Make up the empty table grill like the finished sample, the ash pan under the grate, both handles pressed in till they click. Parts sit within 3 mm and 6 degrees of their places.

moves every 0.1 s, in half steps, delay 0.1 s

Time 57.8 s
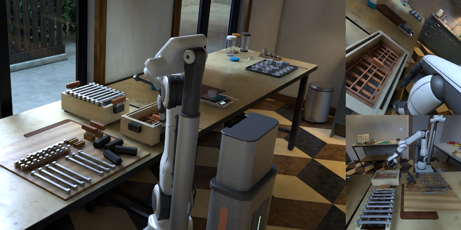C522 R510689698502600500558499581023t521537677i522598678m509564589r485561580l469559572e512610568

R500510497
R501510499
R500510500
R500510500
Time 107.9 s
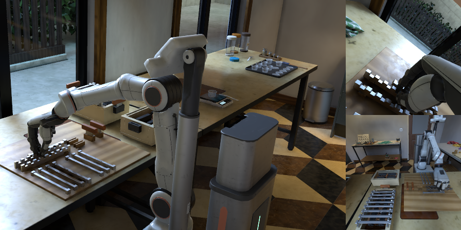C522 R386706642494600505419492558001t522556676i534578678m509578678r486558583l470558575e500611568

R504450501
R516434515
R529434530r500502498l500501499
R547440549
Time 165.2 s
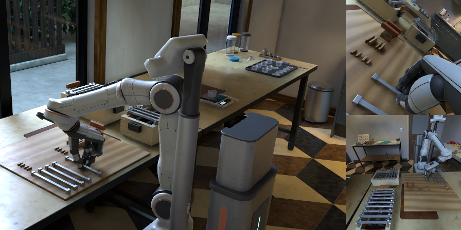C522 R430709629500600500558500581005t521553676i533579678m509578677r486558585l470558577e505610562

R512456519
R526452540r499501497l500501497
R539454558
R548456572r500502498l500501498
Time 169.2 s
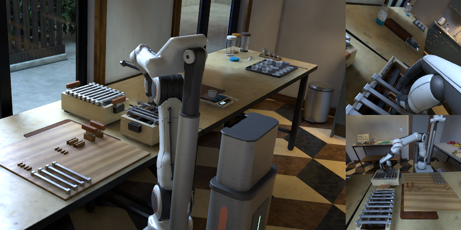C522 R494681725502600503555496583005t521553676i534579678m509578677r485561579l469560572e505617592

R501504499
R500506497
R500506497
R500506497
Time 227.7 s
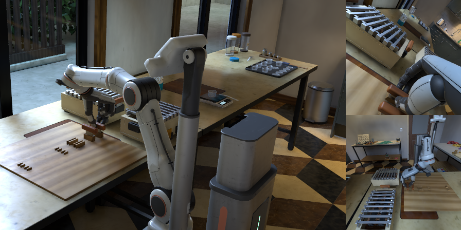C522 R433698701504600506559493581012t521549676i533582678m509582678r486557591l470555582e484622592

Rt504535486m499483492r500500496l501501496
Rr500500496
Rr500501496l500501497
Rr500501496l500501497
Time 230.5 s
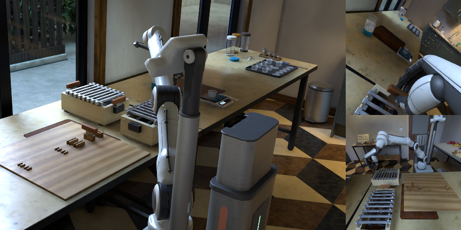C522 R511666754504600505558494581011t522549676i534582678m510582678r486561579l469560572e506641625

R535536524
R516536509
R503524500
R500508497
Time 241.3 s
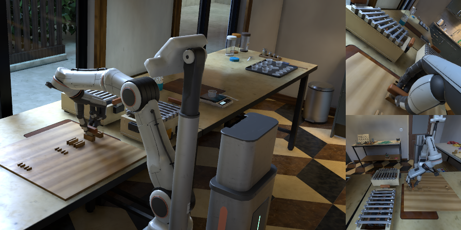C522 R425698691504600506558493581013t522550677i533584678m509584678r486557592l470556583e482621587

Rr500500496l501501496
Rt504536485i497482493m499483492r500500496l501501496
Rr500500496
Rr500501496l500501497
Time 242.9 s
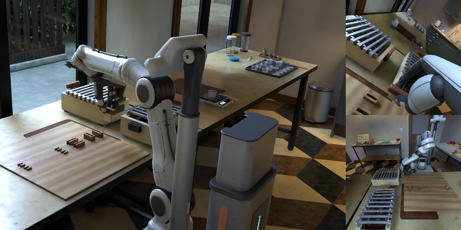C522 R450674694503600506558493581011t522551676i534584678m509584678r485561580l469560572e497614579

R598474509
R592482509
R578494507
R558508505
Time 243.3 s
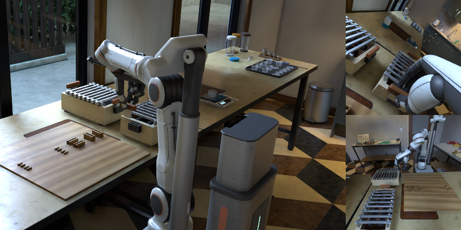C522 R469671695503600506558493581011t522551676i534584678m509584678r485561580l469560572e505612573

R533522503
R511530500
R501522499
hold
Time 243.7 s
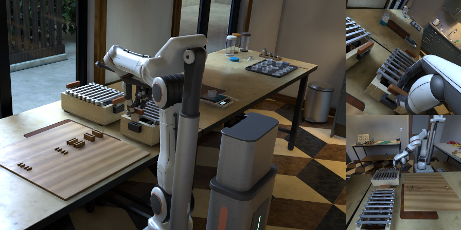C522 R473676696504600506558493581011t522551676i534584678m509584678r485561580l469560572e506611572

hold
hold
R501498499
R501500499501502499500
R501502499
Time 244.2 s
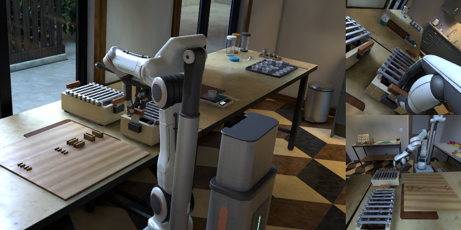C522 R474676696504600507558492581011t522551676i534584678m509584678r485561580l469560572e506611572

R500506497
R501508499
R501508499
R501508499
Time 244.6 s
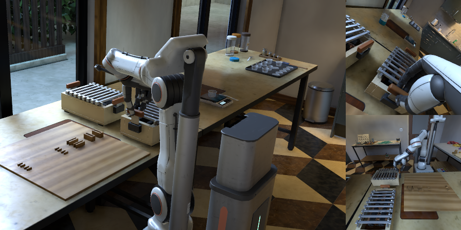C522 R474678696505600507559492581011t522551676i534584678m509584678r485561580l469560572e506611572

R501508499
R501508499
R501510499
R501510499
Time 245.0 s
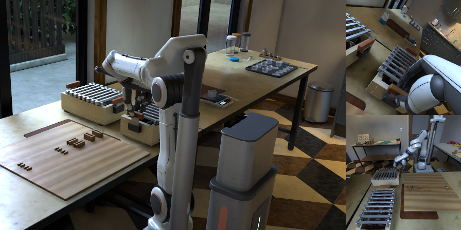C522 R474680696505600507559492581011t522551676i534584678m509584678r485561580l469560572e506611572

R500508500
R500508500
R501508499
R501508499t505535486i496481493
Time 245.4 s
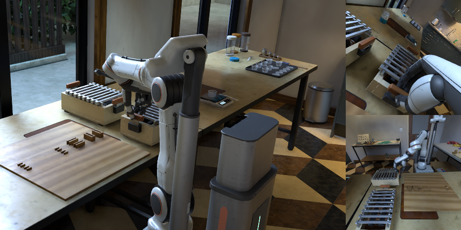C522 R474683696505600507559492581011t522551676i534584678m509584678r485561580l469560572e506611572

R501508499
R500508497
hold
hold
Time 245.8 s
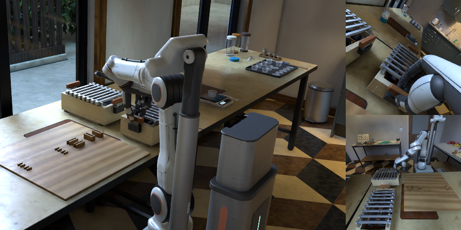C522 R474684696505600507559492581011t522551676i533584678m509584678r485561580l469560572e506611572

hold
R501506499
R501512499
R501516499
R501522499500500500500
R501526499
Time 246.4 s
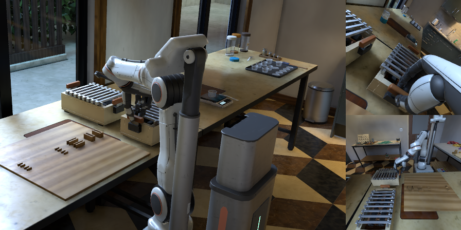C522 R473685696505600508559491581011t522551676i533584678m509584677r485561580l469560572e506611572

R501528499t504536484i497482493
hold
hold
R501520499
R501510499
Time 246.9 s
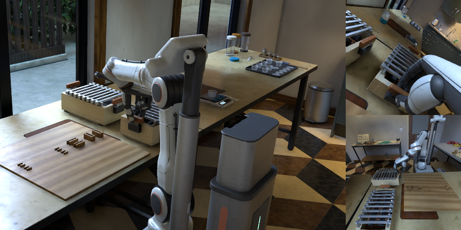C522 R473685696504600508558491581011t522552676i533584678m509584677r485561580l469560572e506611572

R501502499
R501494499
R501492499
hold
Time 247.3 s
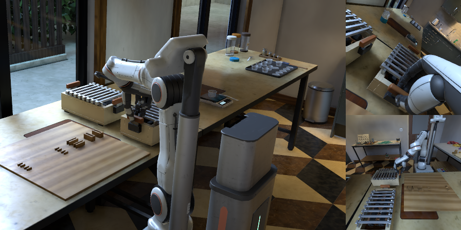C522 R473685696505600507559492581012t522551676i533584678m509584677r485561580l469560572e506611572

hold
R501496499t502519494i499491497m499491496
R501498499t500501500i500499500m500499500
Rt500499500i500501500m500501500
R501498499t500499500i500502500m500502500
R501496499t500499499i500502499m500502499
R501492499t500498500i500502500m500502500
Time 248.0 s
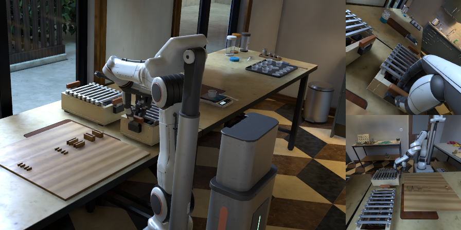C522 R474684696505600507559491581017t522548676i533587678m509587678r485561580l469560572e506611572

R501478499t500490500i500508500m500508500r500497504l501498504
R501460499t500485500i500513500m500513500r501495505l500498504
R503440497t500483500i500516500m500516500r500498508l501497508
R508426494i500510500m500510500r500499505l500499505
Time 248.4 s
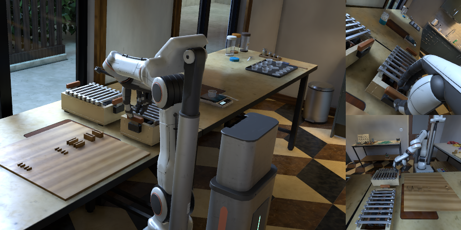C522 R474676695505600507559491581044t522534676i533600678m509600678r486557585l469557577e507611571

R522422485r500500504l500500504
R533424476r500500503l500500502
R540438472r500500503l501500502
R540452472r500500503l501500502
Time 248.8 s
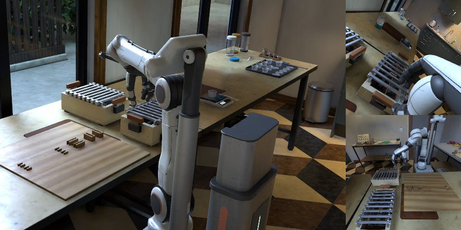C522 R480660691504600508559491581054t522529676i533604678m509604678r486557590l469556582e510610566

R534466475r500500503l501500502
R526476481
R515490490r500500502l500499501
Rl500499501
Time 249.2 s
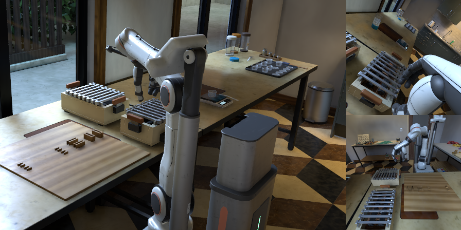C522 R486655687504600508559491581054t522529676i533604678m509604678r486557593l470556584e513610561

R500500500
hold
hold
hold
R500500500
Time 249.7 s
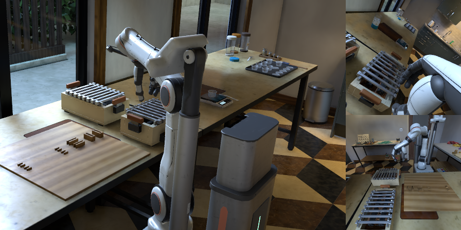C522 R486655687505600507559491581054t522529676i533604678m509604678r486557594l469555584e513610561

R499500499
hold
hold
hold
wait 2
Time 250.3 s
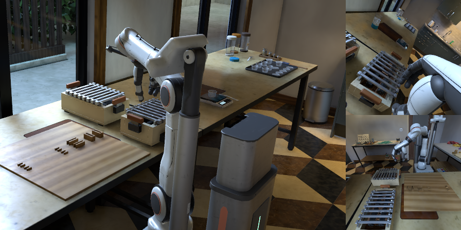C522 R486655687505600507559491581054t522529676i533604678m509604678r486557594l469555584e513610561

hold
hold
hold
hold
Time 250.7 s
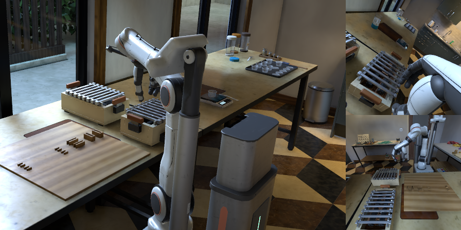C522 R486655687505600507559491581054t522529676i533604678m509604678r486557594l469555584e513610561

done
